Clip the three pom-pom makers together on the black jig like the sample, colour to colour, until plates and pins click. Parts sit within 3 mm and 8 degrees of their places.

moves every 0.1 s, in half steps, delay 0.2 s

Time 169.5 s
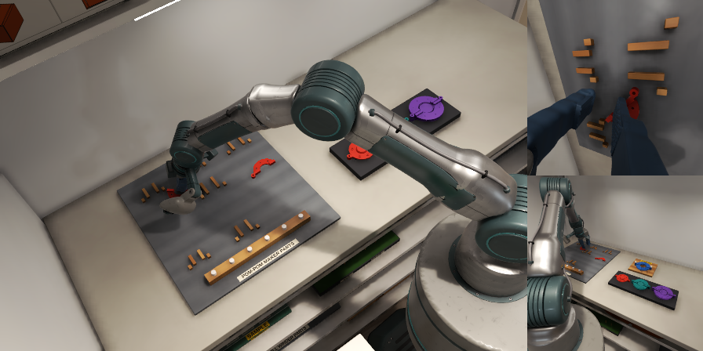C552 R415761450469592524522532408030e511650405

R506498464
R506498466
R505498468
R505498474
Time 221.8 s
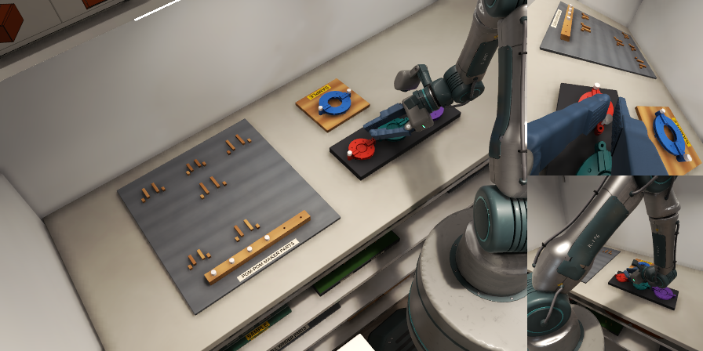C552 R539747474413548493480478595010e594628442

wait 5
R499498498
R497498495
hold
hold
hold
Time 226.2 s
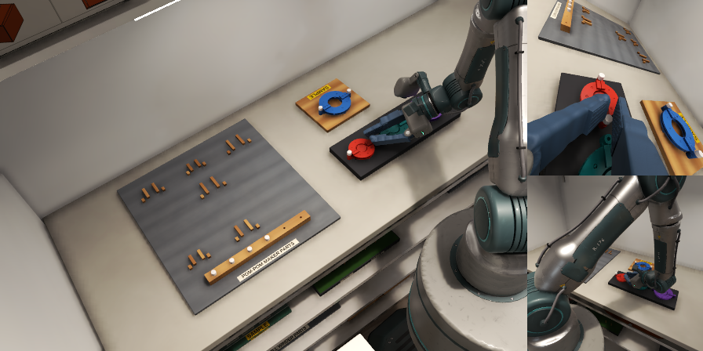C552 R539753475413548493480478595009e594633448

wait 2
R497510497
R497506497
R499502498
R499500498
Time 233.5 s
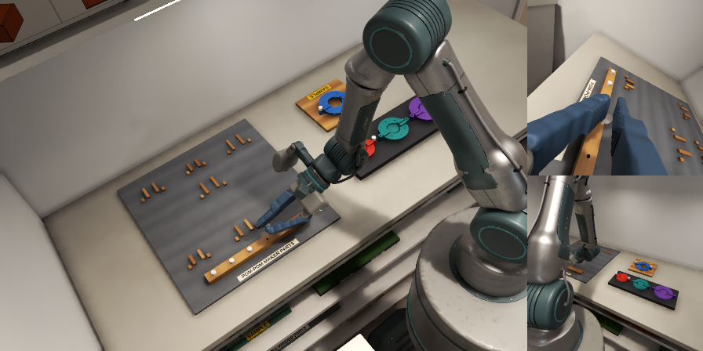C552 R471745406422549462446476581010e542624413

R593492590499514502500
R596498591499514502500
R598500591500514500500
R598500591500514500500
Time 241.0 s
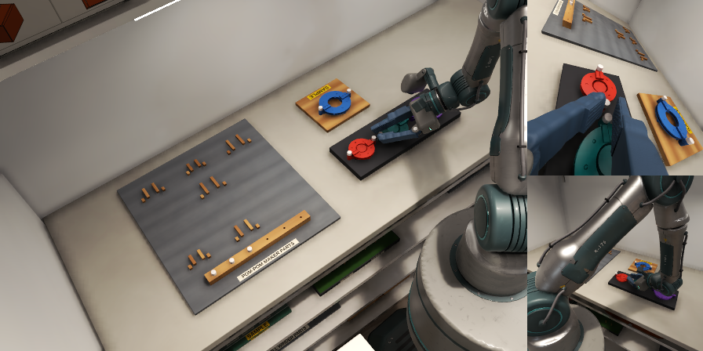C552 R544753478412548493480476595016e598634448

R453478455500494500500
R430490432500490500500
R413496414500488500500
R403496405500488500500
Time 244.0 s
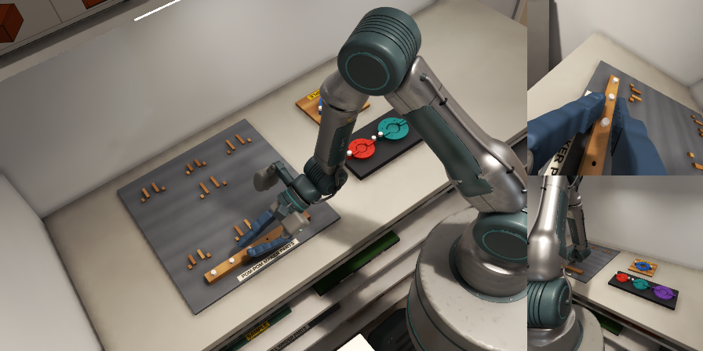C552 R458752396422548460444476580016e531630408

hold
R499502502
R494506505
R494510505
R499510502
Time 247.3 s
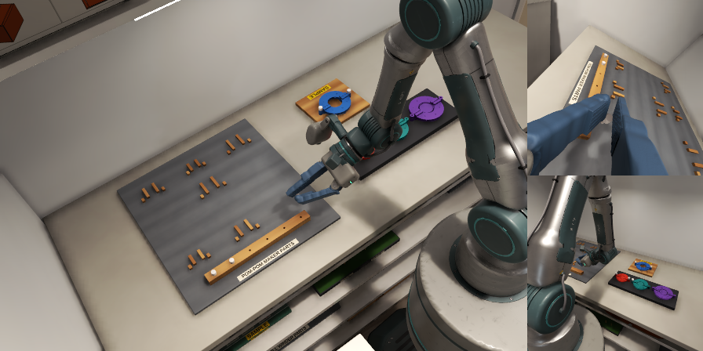C552 R491742425418548468453477585009e557620421

R612500595501508498500
R612500595501508498500
R612500595500510500500
R614500596500510500500
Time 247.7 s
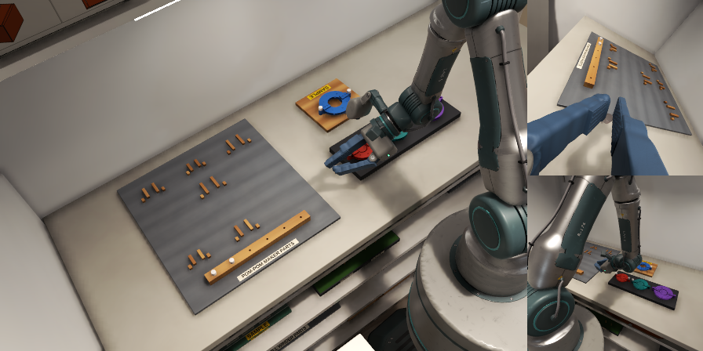C552 R514742445417548474459477588009e574621431

R614500596502510499500
R612498595502510499500
R610498593500510500500
R612500595500510500500
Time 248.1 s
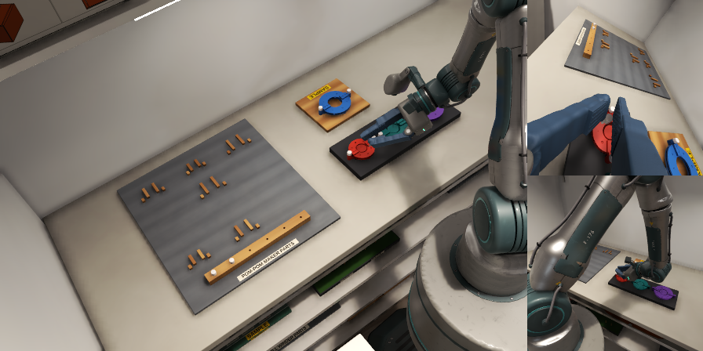C552 R538742465415549480465477591009e591624438

R612500595500510500500
R612498595500510500500
R612498595502510499500
R608498592502510499500
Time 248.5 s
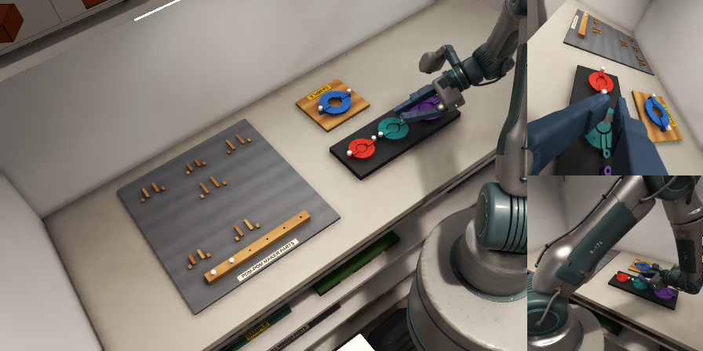C552 R562742485414548486472477593009e605630443

R597500583502510501500
R580502569500508500500
R553510547
R529518527502504501500
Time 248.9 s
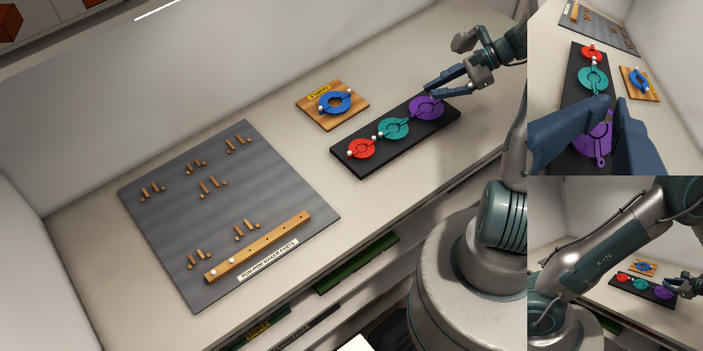C552 R584743503413548492478477595009e617639449

R511522512502502501500
R503516503
R501508498
R501502498
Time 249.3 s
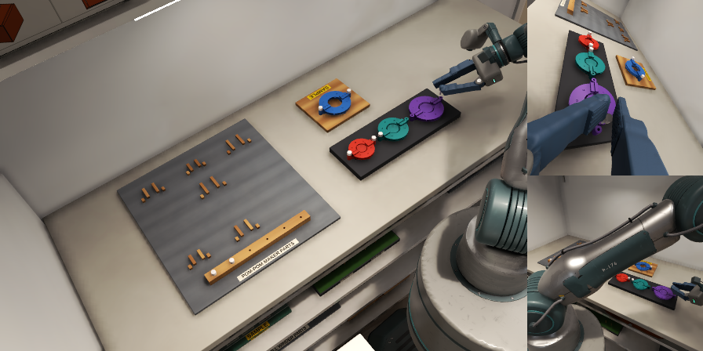C552 R590746509413548493480477595009e622645452

hold
hold
hold
hold
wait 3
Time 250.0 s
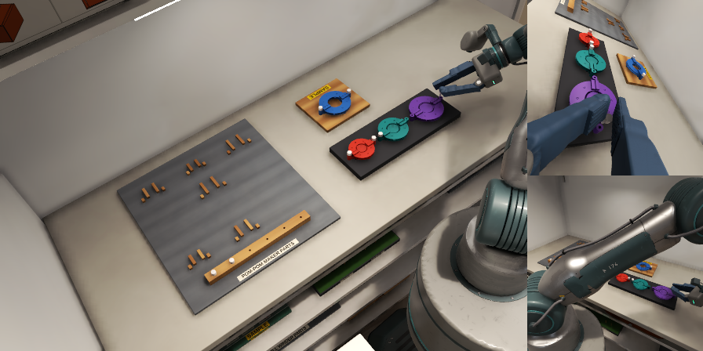C552 R590747509413549493480477595009e623646453

R497498495
R495498494
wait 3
R504498499
R506500500
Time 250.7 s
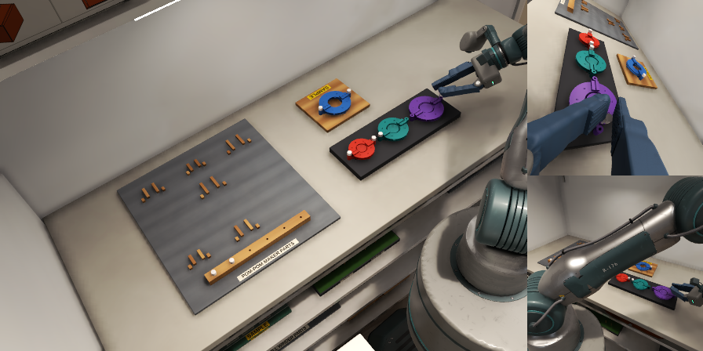C552 R589748509413549493480477595009e622646453

R506502500
R504504499
R502504499
R501504498
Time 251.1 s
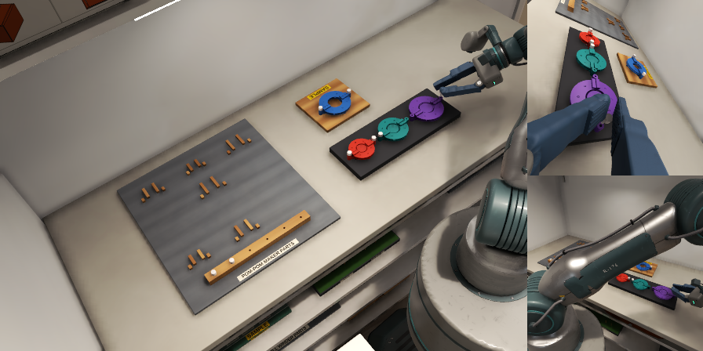C552 R590748509413549493480477595009e623647453

hold
R499502496
R499504496
R501504498
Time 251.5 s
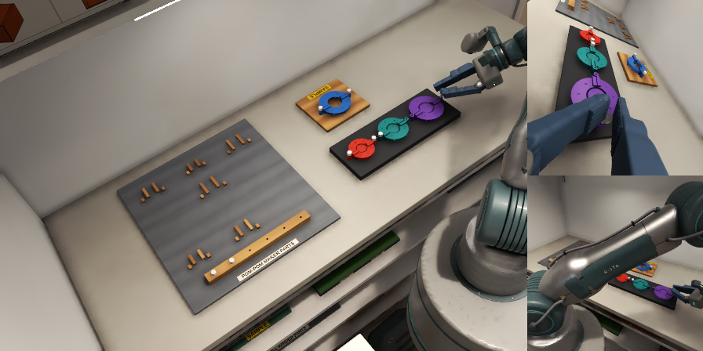C552 R591749509413549493480477595009e623648454

R501500498
hold
hold
R499500498
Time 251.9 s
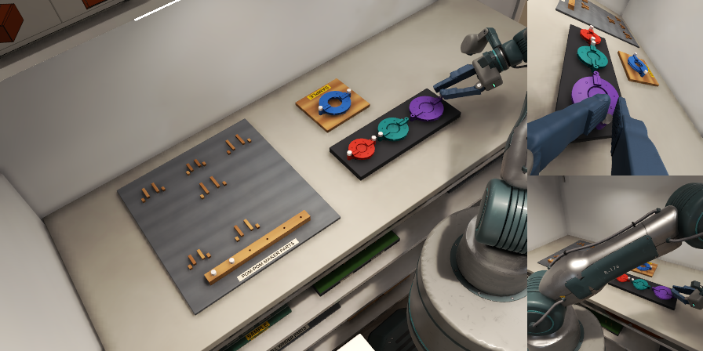C552 R591750509413548493480477595009e623649454

R499502498
R499504498
R499504498
R499506498
R501506498
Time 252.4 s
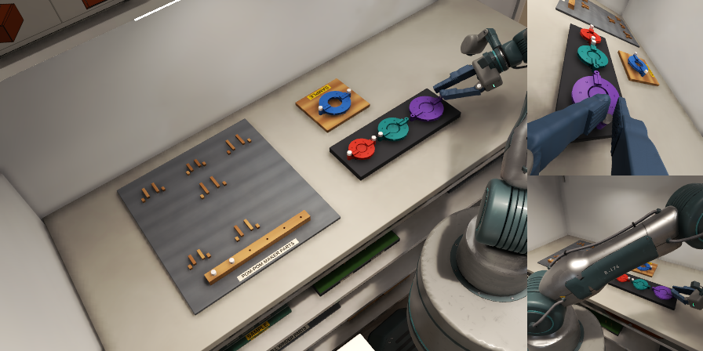C552 R591751509413549493480477595009e623649454

R501506498
hold
R499504498
hold
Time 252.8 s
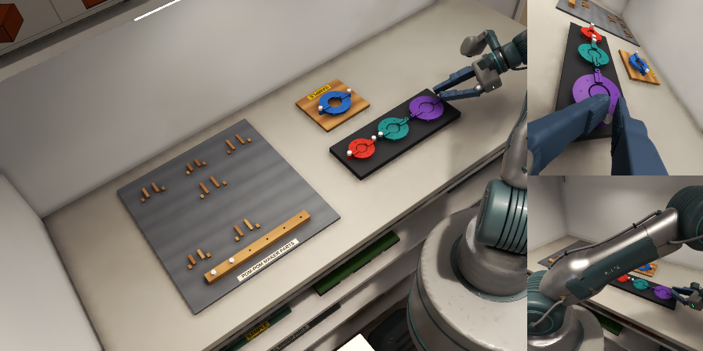C552 R591752509413548493480477595009e624650455

hold
R499506498
R499508498
R499510498
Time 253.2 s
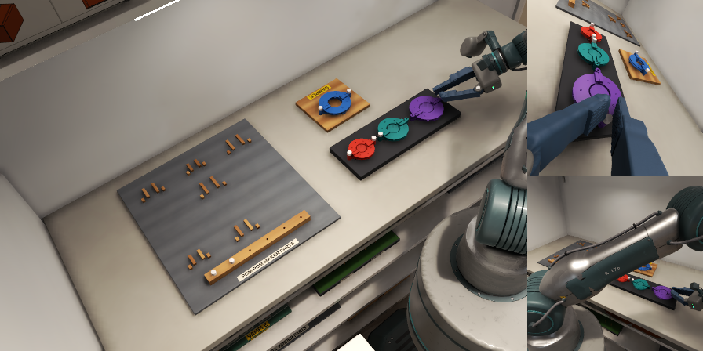C552 R591753509413548493480477595009e624650455

R499508498
R499510498
R499512498
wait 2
R499510498
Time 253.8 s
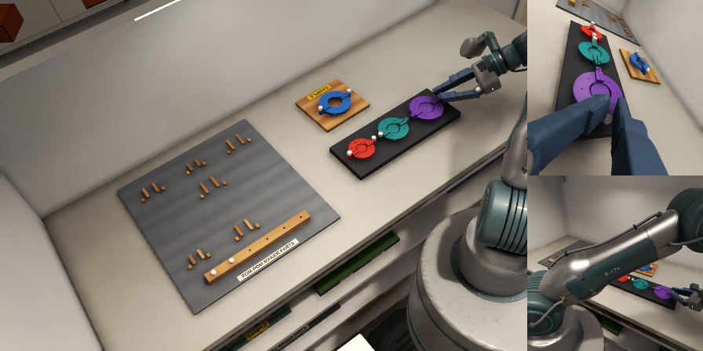C552 R591753509413548493480476595009e624651455

R499506498
R499502498
R499500498
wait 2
R501500498500500500507
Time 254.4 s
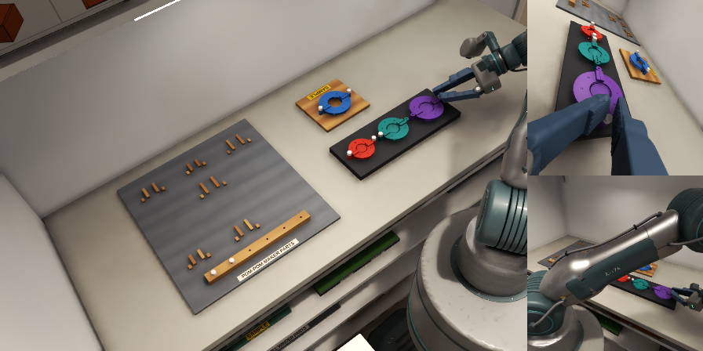C552 R591753509413548493480477595009e624651455

hold
hold
hold
hold
hold
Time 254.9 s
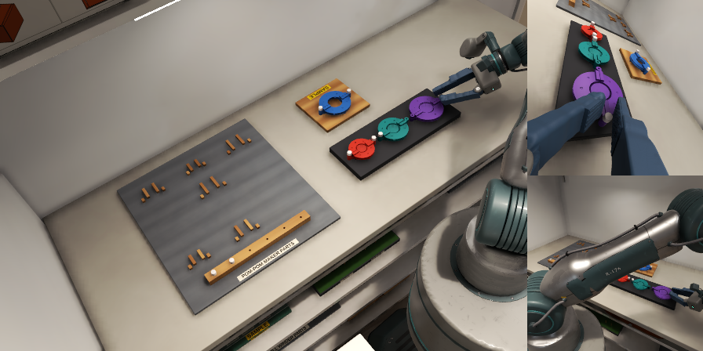C552 R591754509413548493480477595016e624651455

R499490498
R498482499
R497472497
R492466491
R477470479
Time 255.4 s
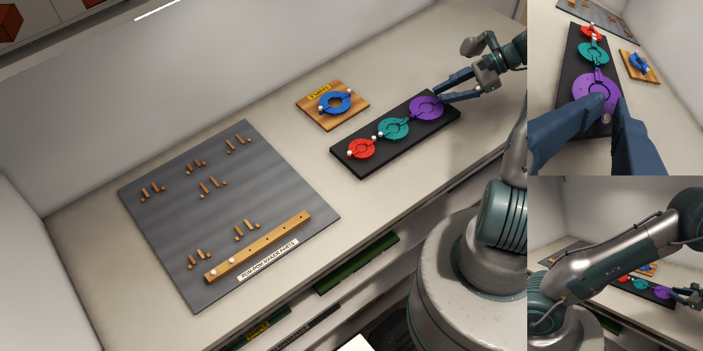C552 R591752509413548493480477595016e624650455

R457482462500498500500
R435492444500494500500
R413496427500492500500
R400496414500492500500
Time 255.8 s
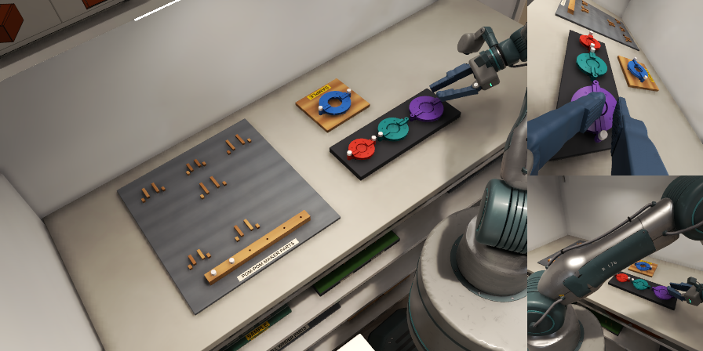C552 R586747506413549493479477595016e620644452

R392496406500490500500
R391498403500490500500
R391498403500490500500
R390496405500490500500
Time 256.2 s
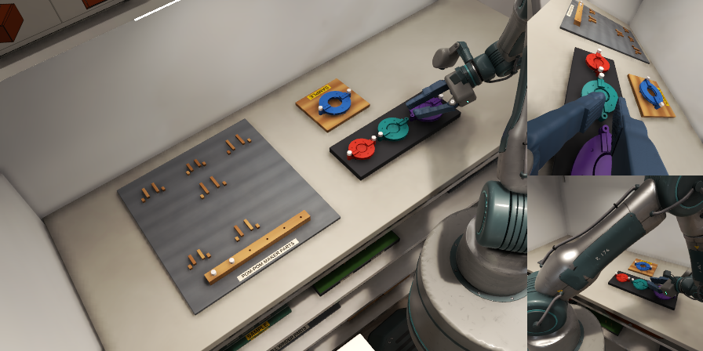C552 R566747489413549488474477594016e610635448

R388496405500490500500
R389498403500490500500
R389498403500492500500
R388498405500492500500
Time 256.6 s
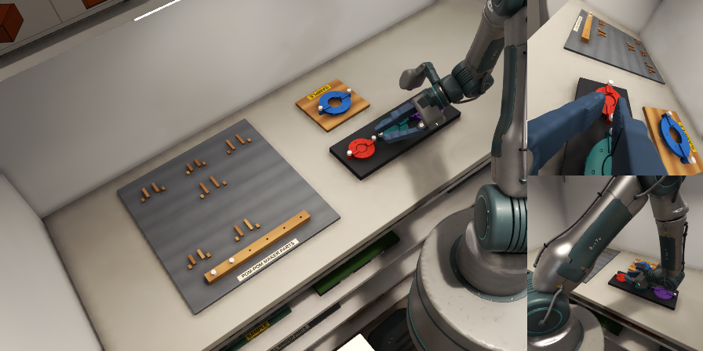C552 R543747469415549482468477592016e596628443

R388498405500490500500
R390498405499490502500
R390498405499490502500
R388496405500490500500
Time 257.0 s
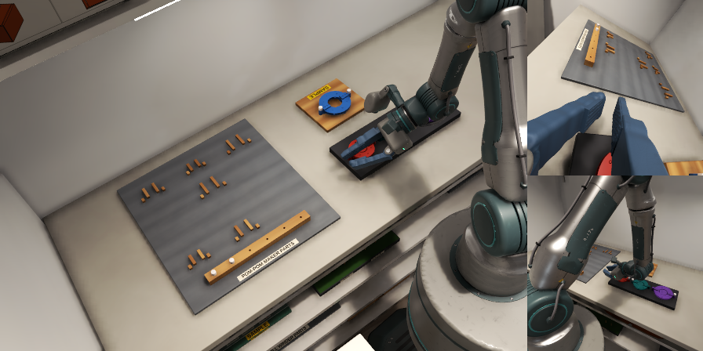C552 R520747450416549477462477589016e579625437

R388496405500492500500
R388498405499492502500
R388498407499492502500
R388498407499490502500
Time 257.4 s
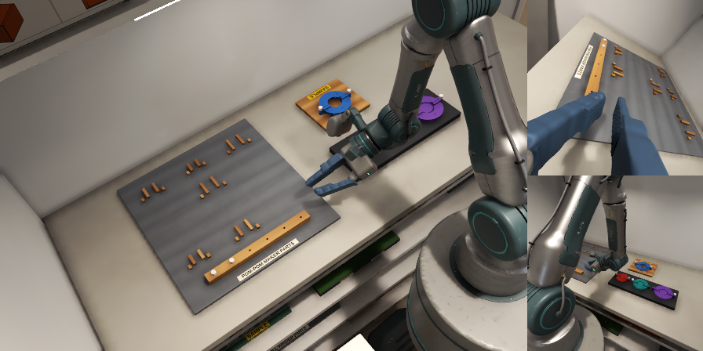C552 R496747430418549471456477587016e561623428

R388496407499490502500
R390496407499492502500
R392496408499492502500
R401498417500492500500
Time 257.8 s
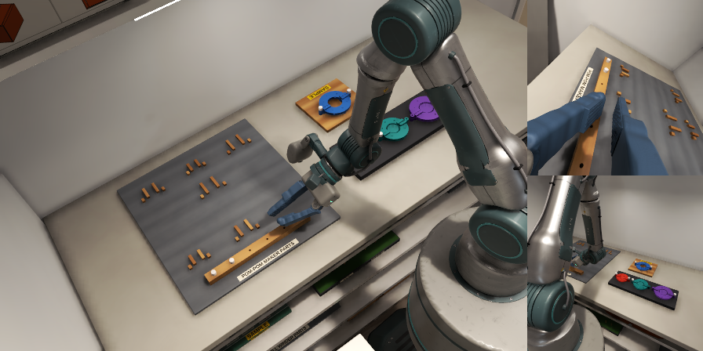C552 R473747410420549466450477584016e544624416

R418498432499494502500
R439504451499496502500
R463514470
R481518486499498502500
